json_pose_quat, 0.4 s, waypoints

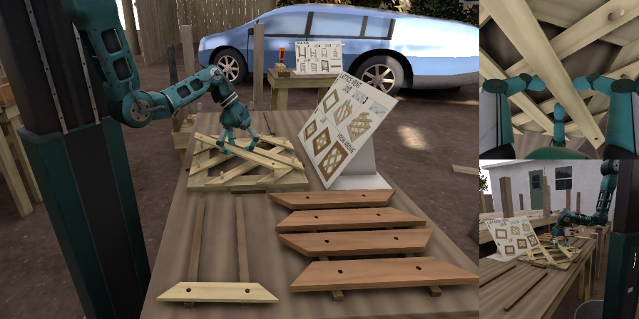R 189 344 911, 0 0 -100, -92 -39 0, 48, tips 0 -32 138, 29 17 139, -27 16 138. Base. Camera 723 -365 1321, -53 72 -45, 81 59 -1
{"arm": {"position": [0.189, 0.344, 0.911], "rotation": [0.001, 0.835, -0.551, 0.001], "gripper": 0.048, "thumb": [0.000, -0.032, 0.138], "index": [0.029, 0.017, 0.139], "middle": [-0.027, 0.016, 0.138]}, "base": [0.000, 0.000, 0.000]}

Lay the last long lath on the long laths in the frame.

{"arm": {"position": [0.188, 0.344, 0.905], "rotation": [0.005, 0.835, -0.550, 0.003], "gripper": 0.033, "thumb": [0.000, -0.030, 0.138], "index": [0.024, 0.014, 0.137], "middle": [-0.024, 0.014, 0.137]}}
